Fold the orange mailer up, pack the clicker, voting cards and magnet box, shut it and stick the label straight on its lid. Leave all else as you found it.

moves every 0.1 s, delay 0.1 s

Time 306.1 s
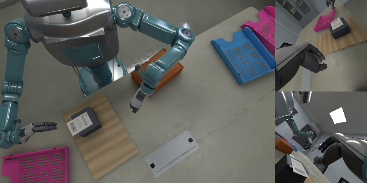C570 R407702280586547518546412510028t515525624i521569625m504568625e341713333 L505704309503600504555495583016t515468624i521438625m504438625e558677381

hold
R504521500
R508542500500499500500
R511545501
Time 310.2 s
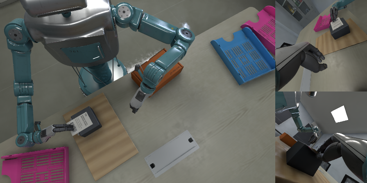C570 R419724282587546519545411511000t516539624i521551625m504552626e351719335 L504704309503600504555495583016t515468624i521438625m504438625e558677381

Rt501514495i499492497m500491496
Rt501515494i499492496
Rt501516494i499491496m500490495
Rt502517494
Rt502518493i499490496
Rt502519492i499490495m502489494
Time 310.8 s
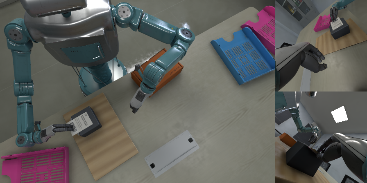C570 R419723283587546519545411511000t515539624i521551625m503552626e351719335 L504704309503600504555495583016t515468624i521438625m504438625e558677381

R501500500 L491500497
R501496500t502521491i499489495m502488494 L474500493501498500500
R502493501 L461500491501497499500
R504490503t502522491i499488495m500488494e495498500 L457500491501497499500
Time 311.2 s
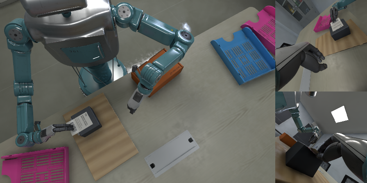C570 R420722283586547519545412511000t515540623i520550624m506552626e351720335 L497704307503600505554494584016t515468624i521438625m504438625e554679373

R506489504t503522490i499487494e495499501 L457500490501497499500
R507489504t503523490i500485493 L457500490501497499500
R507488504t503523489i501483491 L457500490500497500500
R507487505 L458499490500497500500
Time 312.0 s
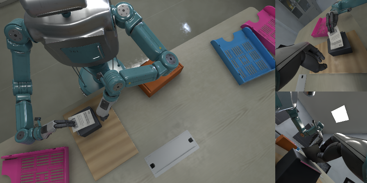C570 R425712286586547519546412510000t517542623i520552624m505549625e349720336 L468704300504600508548491587016t515468624i521438625m504438625e537680351

R506484504t501522489i499484492
R504483503
R504482503
R504481502t499523490i496487494m500490494
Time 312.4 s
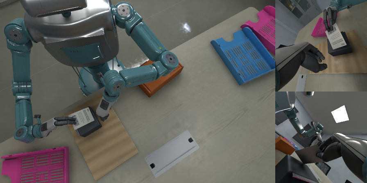C570 R428705288586547519546412510000t518541623i524551624m505550626e349719336 L468704300504600508548491587016t515468624i521438625m504438625e537680351

R502479501
R500477500
R503481501500502500500t500522490i498484493e494495497
R511490504500508500500
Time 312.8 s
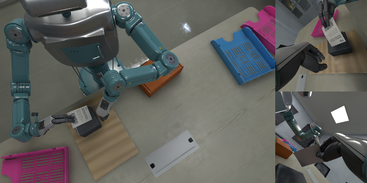C570 R429695288586547518546412510000t517542623i521552625m505550625e348717334 L468704300504600508548491587016t515468624i521438625m504438625e537680351

R519500507501513500500i500482491
R525507510501516500500t500521490i503481490
R528511511500518500500
R529512512499519499500i499484492
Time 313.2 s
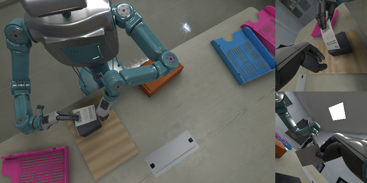C570 R438696291588548502548412500000t518542623i521552625m505549625e346723341 L468704300504600508548491587016t515468624i521438625m504438625e537680351

R522509510499514499500
R510504505500507499500t498522490i500483492
Ri501481491
hold
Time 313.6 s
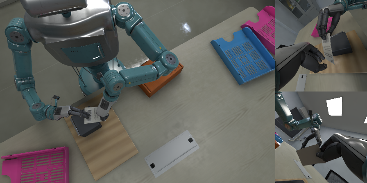C570 R445699294587547486546412493000t517542623i520552625m505549625e346726346 L468704300504600508548491587016t515468624i521438625m504438625e537680351

Ri499483492
hold
hold
hold
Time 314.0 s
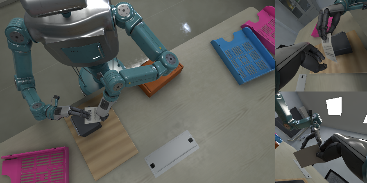C570 R445699294587547486546412493000t517542623i519552625m505549625e346726346 L468704300504600508548491587016t515468624i521438625m504438625e537680351

hold
B498503504
B494509514
Rt497522489i500482491 B488516528
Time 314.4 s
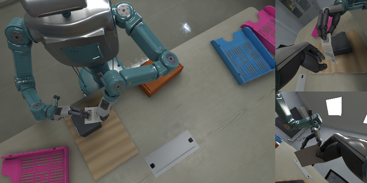C570 R447699294588546487546411493000t517542623i519552625m505549625e349726346 L470704301504600508547491588016t515468624i521438625m504438625e540680354

R502499501 L502500502 B482524541
B477531553
Ri499484492 B472536562
B469539567
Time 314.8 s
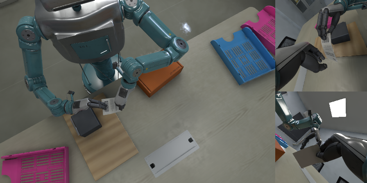C570 R474699310589547500547411500000t517542623i521551625m505549625e372726348 L496704320503600508534491593016t515468624i521438625m504438625e559680386

B469540570
Rt497522490i498486494 B469539569
B471537565
Ri496488495 B475533557
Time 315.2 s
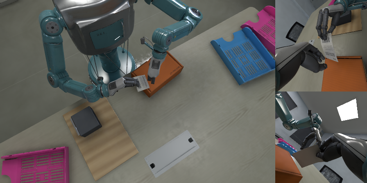C570 R511699341586547519546412510000t517541623i525551625m505550626e403726356 L530704356501600509514491599016t515468624i521438625m504438625e578680433

Ri495492496m500488493 B479527547
Ri496490495 B485520535
Rt499521490i498485493m501489494 B491512522
Ri498484492m502490494
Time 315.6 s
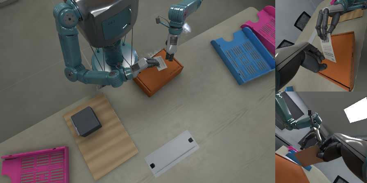C570 R530699365583547530544412516000t515542623i522552625m503550626e418726363 L547704382500600508500492600016t515468624i521438625m504438625e583680460

Rt499521490i496487493m501489493
Ri497487493m499487492
Rt502521490i501482491
hold
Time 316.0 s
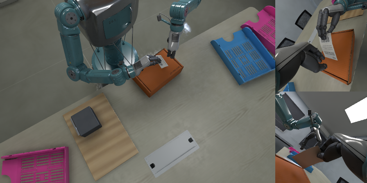C570 R530699365583547531544412516000t512542623i518551624m504551625e418726363 L547704382500600509500491600016t515468624i521438625m504438625e583680460

Rt504521490i500483492m502491495
Rt504523490i499486493m503492496
Ri498488494
Ri496492496m503490495
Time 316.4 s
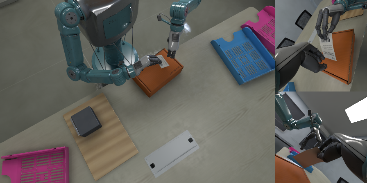C570 R530699365583547531544412516000t513540623i525549624m503551626e418726363 L547704382500600509500491600016t515468624i521438625m504438625e583680460

Rm502488493
Rt505522490i500486493
R500508500m500486491
R499520500i500484492 L499500500
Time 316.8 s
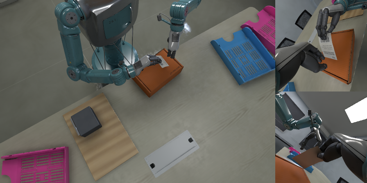C570 R530699365583547531544412516000t512541623i518550624m505551626e418726364 L547704382500600509500491600016t515468624i521438625m504438625e583680460

R497525499499500502500t506522490i502483491m500487492
R495522496499500504500i501484492m502490495
R494518494498500505500i498488494m501488493
R493516493498500506500i499487494m499486491
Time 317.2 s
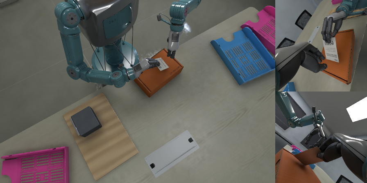C570 R529709364581550530547413517000t513541623i520550624m505551626e416728366 L547704382500600509500491600016t515468624i521438625m504438625e583680460

R492516494497500507500t506522490i501484492m502489493
R493517494497500508500i502482491m502491495
R496512496498500506500m500488493
R498505498i500485493m500486492
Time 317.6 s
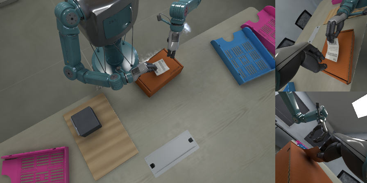C570 R526716361576559528556419521000t513541623i520550624m505551625e413726364 L547704382500600509500491600016t515468624i521438625m504438625e583680460

Ri499486493m500487492
Ri498488495m499486492
Ri496493496m502490494
hold
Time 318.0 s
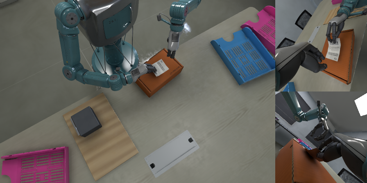C570 R525717361575560528556420521000t514541623i522550625m504550625e412726364 L547704382500600509500491600016t515468624i521438625m504438625e583680460

R501500500500499500500t505522490i499486493m500488493
R501500499500494500500i499484493m499486491
R501500498500490500500
R501500498500493500500m500488492
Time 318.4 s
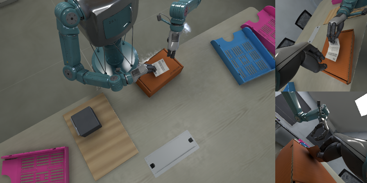C570 R525717361573560532555420524000t514541623i519552625m504549625e415725362 L547704382500600509500491600016t515468624i521438625m504438625e583680460

Ri502480490m501493496
Rm502495498
hold
Ri500483492m501492496
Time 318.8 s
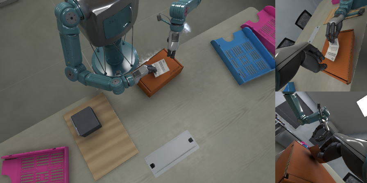C570 R526717361572560535554420526000t516541623i520551625m504550625e416725362 L547704382500600509500491600016t515468624i521438625m504438625e583680460

Ri499485492m501490494
hold
R499500499t502522490i498488494m500489493
Ri495496498m498485490
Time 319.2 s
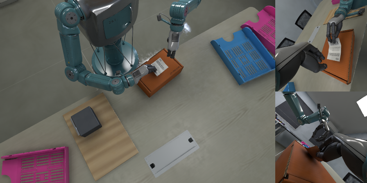C570 R526717361572560535554420526000t517540623i526549624m508551626e416725362 L547704382500600509500491600016t515468624i521438625m504438625e583680460

Rm497483489
Ri496490496m498485491
Ri497485493m500489494
R501500499500495500500i498483492m500493496
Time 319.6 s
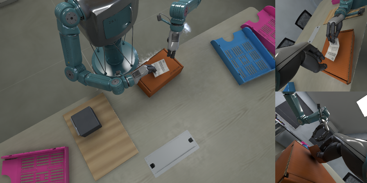C570 R525717361572560535554420526000t516541623i521553625m504548624e416725362 L547704382500600509500491600016t515468624i521438625m504438625e583680460

R501500498500487500500i499482491m501496498
R500500498500487500500i501480490m502498499
Rm502496498
Ri499484493m502492496
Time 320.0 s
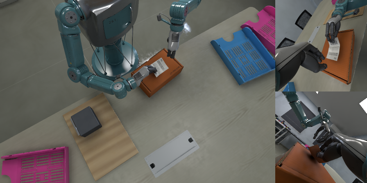C570 R525717360566560545550420533000t516541623i521551625m503550625e422723359 L547704382500600509500491600016t515468624i521438625m504438625e583680460

Ri499485493m501490494
Ri500483492m501489494
R500501501497501498500i502480489m501491495
R500502502492503494500
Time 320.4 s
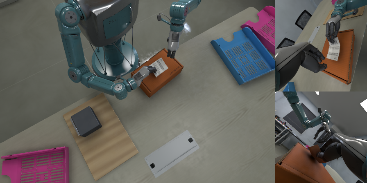C570 R525717360567560544550420534000t516541623i518552625m505549625e421723360 L547704382500600509500491600016t515468624i521438625m504438625e583680460

R500503502489505491500t500522490i500484492m500489494
R500504501489505491500i498487494
R500503501492503493500i499485493m501493496
Ri501481491m502498499
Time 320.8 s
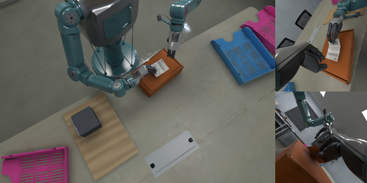C570 R525718361576557531543420543000t516541623i518552625m502547624e419726364 L547704382500600509500491600016t515468624i521438625m504438625e583680460

hold
Rt500521490i500483492m501493496
Ri499485492m501490494
L494513496
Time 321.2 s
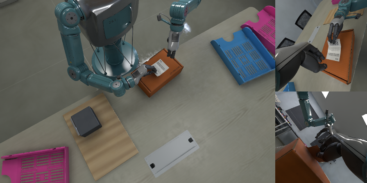C570 R526718361577556530541420544000t516541623i519551625m503550625e419726364 L547704382500600509500491600016t515468624i521438625m504438625e583680460

R500500500500499500500i500483491m502493496 L485532488
R500500499500498500500m502495497 L483540486
Ri499485493m502494497 L488534490
Rt499521490i498487494m502491495 L494525495
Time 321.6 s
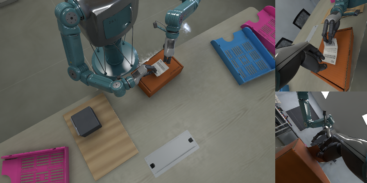C570 R525718360576556531540420545000t516541623i522551624m503551625e420726363 L542717378500600509500491600016t515468624i521438625m504438625e579688456

L497519498
Rm501489494 L499512499
Ri496490496m500487493
Ri496492496 L500505501
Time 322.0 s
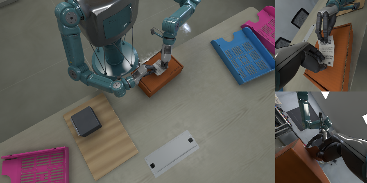C570 R525718361576556531540420545000t516541623i525550624m505551625e420726363 L540723376500600508500492600014t515468624i521439625m504438625e578691457

Ri496490495m500488493
Ri497488494 Li500497501m500499501
Rt501521491m502490495
Rt501515494i500491496m503494497 L500505502i501496501
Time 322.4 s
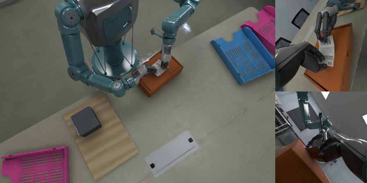C570 R525718361576556532540420545000t514541623i520550624m501551625e420726363 L540723376500600507500493600014t515468624i521440625m504439625e578691457

Rt501505498i502497499m501498499 Lm500498501
Rt500499500i501501500m499500500
Rt500499500i500502500m499501500 Li501496501
Rt500498500i500502500m499502500
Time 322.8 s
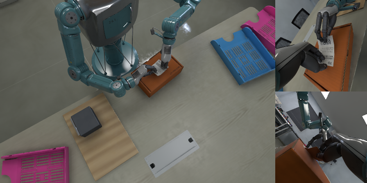C570 R525718361576556531540420545000t515539623i521551624m502552626e420726363 L540723376500600507500493600015t515468624i521439625m504438625e579691457

Rt500498500i501503500m499503499 Li500495501m499498501
Rt500493500i501507500m499508499
Rt500485501i500513501m501512500 Li500495502m499497501
Rt500478500i500517501m501513500
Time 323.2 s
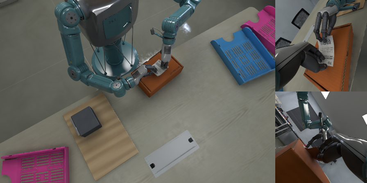C570 R525718361576556531541420545008t515535623i522557624m501558625e420726363 L540723376500600507500493600015t515469624i521438625m504438625e579691457

Rt501474499i500517501m502514500 Lm500497501
Rt501478498m502513500
R499501498t500481499
Rt501483499i499502500 Li500495501
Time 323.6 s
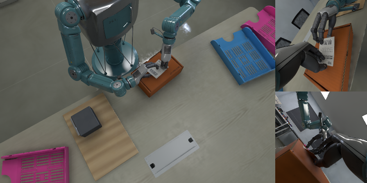C570 R526718361577556532540420545044t515517623i522576626m504575625e420726363 L540722377500600507500493600016t515469624i521438626m504436625e579691457

Rt500483500 Lm501500501
hold
R498503497
R499502497 Lm500500501
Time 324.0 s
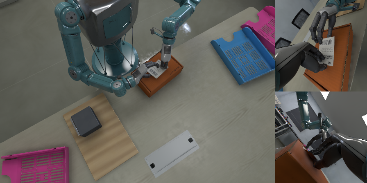C570 R526717361577556532540420545047t515515623i521577626m504578625e420726363 L540722376500600507500493600016t515469624i521438625m504437625e579691457

R499501497t501485500
R499500498e496497496
R499500498
R499499498t500490499
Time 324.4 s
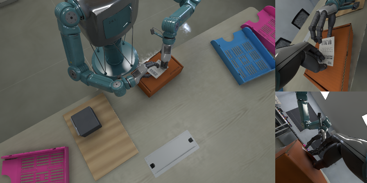C570 R526716361577556531540420545052t516510623i521577626m504578625e419725362 L540722376500600507500493600016t515469624i521438625m504438626e579691457

R500499499t500494499
R500499499t500497499
Rt500501500
Rt500502500
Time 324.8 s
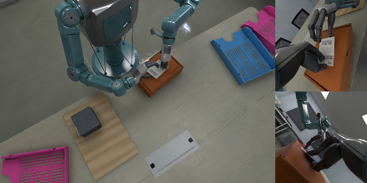C570 R525715361576556531541420545056t516506622i521577626m504578625e419725362 L540722376500600507500493600016t515469624i521438625m504438625e579691457

R500500500t499506501
Rt499508502 Lm499499500
hold
Rt500505501
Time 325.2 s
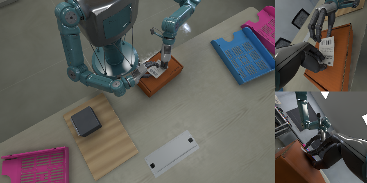C570 R525715361576556531541420545049t515513624i521577626m504578625e419725362 L540722376500600507500493600016t515469624i521438625m504438625e579691457

hold
hold
Ri500499500
Rt500505500i500495500m500495500 Lm501499500
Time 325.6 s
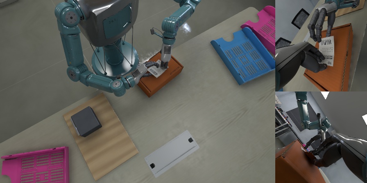C570 R525715361576556531541420545046t515516625i521577626m504578625e419725362 L540722376500600507500493600016t515469624i521438625m503437625e579691457

Li500494501
Rt500505500i500495500m500495500
Rt500505500i500494500m500495500 Lm500500501
Rt500505500i500494500m500495500
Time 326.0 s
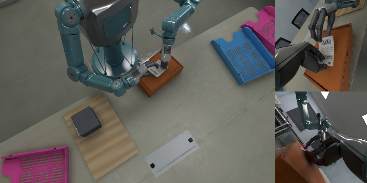C570 R525715361576556531541420545035t515521625i521571626m504572625e419725362 L540723376500600507500493600016t515469624i521438625m504437625e579691457

Rt500505500i500494500m500495500
Rt500505500i500494500m500495500 Lm500500501
Rt500506500i500494500m500495500
Rt500506500i500494500m500495500 Li500495502
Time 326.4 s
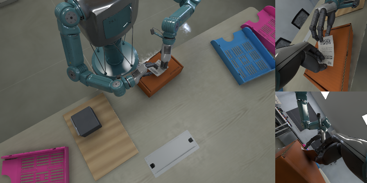C570 R525715361576556531541420545022t515527625i521563626m504566625e419725362 L540722376500600507500493600016t515469624i521437625m504438625e579691457

Rt500506500i500494500m500495500
Rt500506500i500494500m500495500
Rt500506500i500494500m500495500
Rt499506500i500494500m500495500
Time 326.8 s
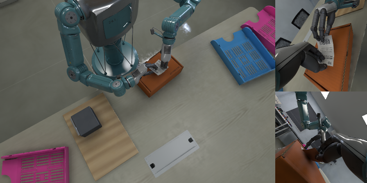C570 R525715361576556531541420545008t516535625i521556626m504559625e419725362 L540722376500600507500493600016t515469624i521438626m504438626e579691457

Rt499506499m500495500
R501501499500499500500t500506499m500495500
R500502499500498500500t500503499i500496499m500499500 Lm499500500
R500503499500498500500t501513496i499489496m500497498
